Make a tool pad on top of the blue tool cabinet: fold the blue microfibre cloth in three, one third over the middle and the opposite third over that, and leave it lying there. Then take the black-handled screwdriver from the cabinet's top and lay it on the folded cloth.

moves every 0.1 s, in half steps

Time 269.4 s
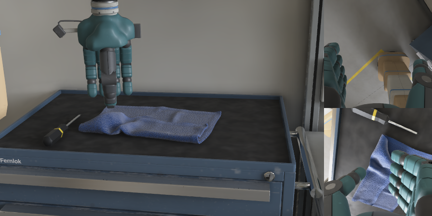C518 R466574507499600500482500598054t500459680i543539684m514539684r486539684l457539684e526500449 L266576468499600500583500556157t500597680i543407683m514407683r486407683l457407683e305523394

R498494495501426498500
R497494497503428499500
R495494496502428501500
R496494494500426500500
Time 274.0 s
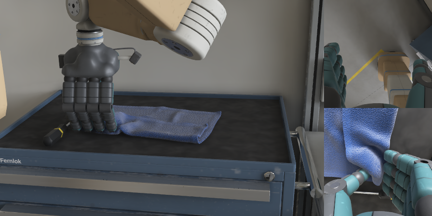C518 R457591509500600498485498401027t500470680i543522684m514522684r486522684l457522684e511528446 L266576468499600500583500556157t500597680i543407683m514407683r486407683l457407683e305523394

R499496489t500505500i500494500m500494500r500494500l500494500
R499496489t500505500i500494500m500494500r500494500l500494500
R499496491t500505500i500494500m500494500r500494500l500494500
R499496491t500505500i500494500m500494500r500494500l500494500
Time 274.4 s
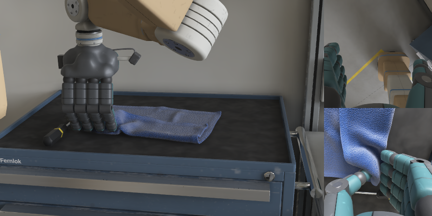C518 R457591507500600498486498401015t500474680i543515684m514515684r486515684l457515684e511528445 L266576468499600500583500556157t500597680i543407683m514407683r486407683l457407683e305523394

R501496492t500505500i500494500m500494500r500494500l500494500
R500496494t500505500i500494500m500494500r500494500l500494500
Rt500505500i500494500m500494500r500494500l500494500
Ri500494500m500494500r500494500l500494500
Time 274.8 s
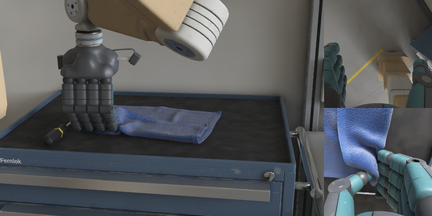C518 R457591507500600498485498401004t500479680i543509684m514509684r486509684l457509684e511528445 L266576468499600500583500556157t500597680i543407683m514407683r486407683l457407683e305523394

Rt500505501i500494500m500494500r500494500l500494500
Rt500505500
Rt500501499i500498499m500498499r500498499l500498499
Rt500513495i500493497m500493497r500493497l500493497
Rt500523489i500488495m500488495r500488495l500488495
Rt500531484i500485493m500485493r500485493l500485493
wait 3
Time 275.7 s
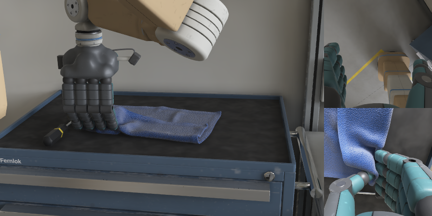C518 R457591507500600498485498401000t500481680i543504684m514504684r486504684l457504684e511528445 L266576468499600500583500556157t500597680i543407683m514407683r486407683l457407683e305523394

R502484505502502501500
R506470513502504501500
R507464517503504499500
R506466519503504499500
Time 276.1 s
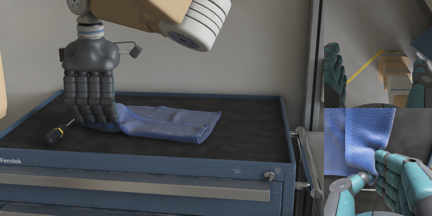C518 R457587510500600499483499401000t500481680i543504684m514504684r486504684l457504684e513524448 L266576468499600500583500556157t500597680i543407683m514407683r486407683l457407683e305523394

R508470520502504501500
R508470520502504501500
R507470522
R507472522
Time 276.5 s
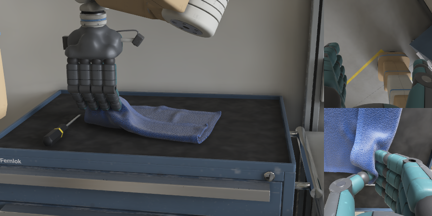C518 R459581515500600500481500402000t500481680i543504684m514504684r486504684l457504684e514519452 L266576468499600500583500556157t500597680i543407683m514407683r486407683l457407683e305523394

R509476522
R508478520
R505484510
hold
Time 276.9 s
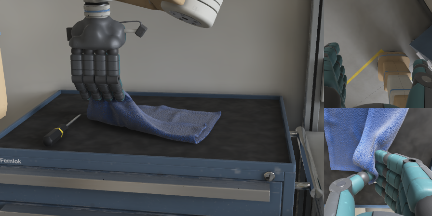C518 R461577519500600499481499402000t500481680i543504684m514504684r486504684l457504684e514516455 L266576468499600500583500556157t500597680i543407683m514407683r486407683l457407683e305523394

hold
hold
hold
R497502490
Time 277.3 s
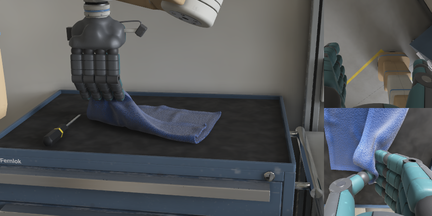C518 R461577519500600500481500402000t500481680i543504684m514504684r486504684l457504684e514516455 L266576468499600500583500556157t500597680i543407683m514407683r486407683l457407683e305523394

R493508483
R491512478502500501500
R491512476
R493510477
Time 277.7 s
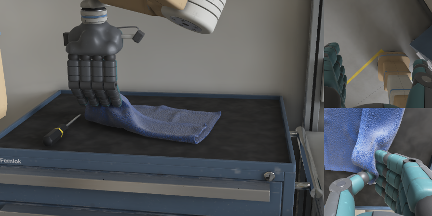C518 R459580516500600500481500402000t500481680i543504684m514504684r486504684l457504684e514519452 L266576468499600500583500556157t500597680i543407683m514407683r486407683l457407683e305523394

R494508481
R496504488
hold
hold
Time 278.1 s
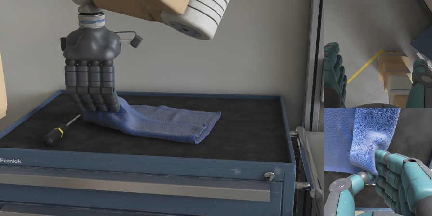C518 R458582513500600500481500402000t500481680i543504684m514504684r486504684l457504684e514521451 L266576468499600500583500556157t500597680i543407683m514407683r486407683l457407683e305523394

R501496498
Rt500530485i500488494m500487494r500487494l500488494
R498494499t500520491i500497497m500497497r500497497l500497497
R496492501t500500497i500514499m500514499r500514499l500514499
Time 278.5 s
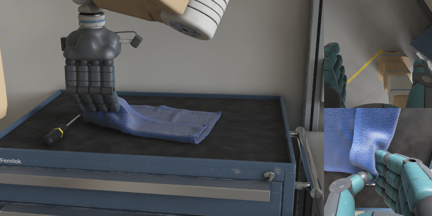C518 R458582514500600500481500402000t500481680i543504684m514504684r486504684l457504684e513521451 L266576468499600500583500556157t500597680i543407683m514407683r486407683l457407683e305523394

R496492501t500486500i500525500m500525500r500525500l500525500
R496492501t500481501m500524500r500524500
R496492501i500518500m500520500r500520500l500518500
R496492501t500490501m500509500r500509500
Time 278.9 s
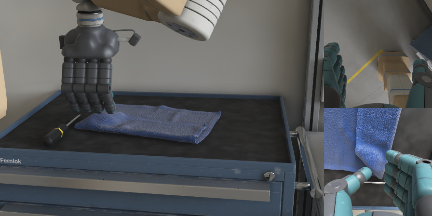C518 R457581515500600500481500402033t500469680i543528683m514528683r486528683l457528683e512521452 L266576468499600500583500556157t500597680i543407683m514407683r486407683l457407683e305523394

R496494501i500504500l500504500
R496490501
R497476501
R504464499500500500500
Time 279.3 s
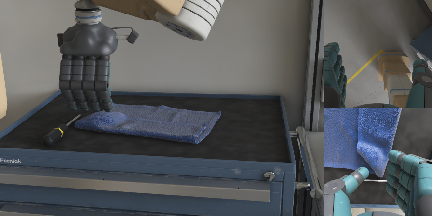C518 R456579516500600500481500402041t500465680i543532683m514532683r486532683l457532683e512520453 L266576468499600500583500556157t500597680i543407683m514407683r486407683l457407683e305523394

R520466490
R535476478
R539484473
R531486477
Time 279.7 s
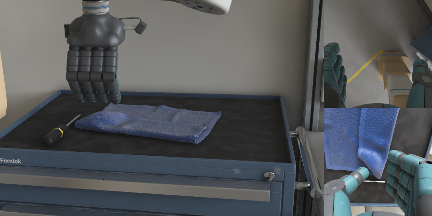C518 R462574513500600500481500402042t500465680i543532683m514532683r486532683l457532683e520509452 L266576468500600500583500556157t500597680i543407683m514407683r486407683l457407683e305523394

R518490485
R506494494
hold
hold
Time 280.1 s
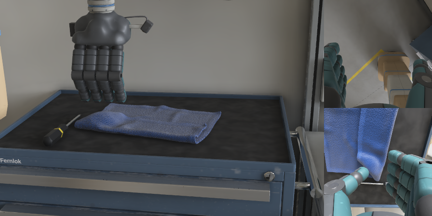C518 R464574511500600500481500402042t500465680i543532683m514532683r486532683l457532683e523505451 L266577468500600500583500556157t500597680i543407683m514407683r486407683l457407683e305523395

R523504502504504499500
R548514508507508498500
R570522512511512498500
R580526515514516496500
